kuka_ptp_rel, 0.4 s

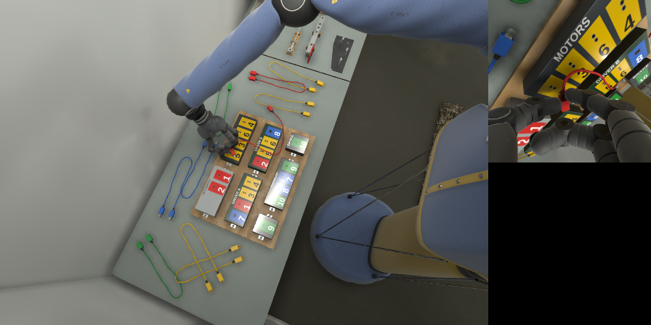R joints 87 -1 -135 55 -65 55 -70, 762 18 941, -58 10 -81, -68 -60 42, 0, tips 0 -23 166, 15 2 172, -15 -26 118. Torso joints 937. Base. Camera 506 364 2005, 17 -27 -95, -92 -39 -5

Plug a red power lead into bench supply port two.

PTP_REL {A1 2.01, A2 0.96, A3 1.19, A4 2.58, A5 -0.81, A6 -0.22, A7 0.74}
SET_thumb({thumb_x 0.0, thumb_y 5.3, thumb_z -2.1})
SET_index({index_x 0.0, index_y -2.4, index_z -0.8})
